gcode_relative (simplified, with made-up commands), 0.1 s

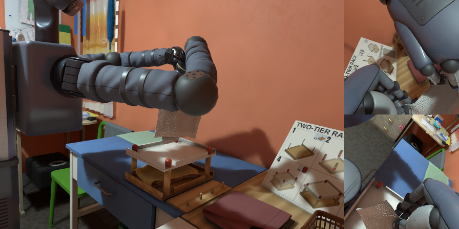R 357 -267 302, 0 -9 -100, 0 100 -9, 0, tips 14 36 125, 20 52 125, 4 51 127, -13 49 123, -28 50 110. L 479 -269 304, 0 -8 -100, -1 100 -8, 0, tips 15 -34 124, 22 -48 125, 4 -46 125, -13 -47 122, -28 -49 109. Base. Camera -246 -874 432, 70 69 -18, 71 -70 7

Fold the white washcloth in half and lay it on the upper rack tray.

T1 G91 G1 X0.0 Y0.0 Z0.0 A0.0 B0.0 C0.0 S0.0
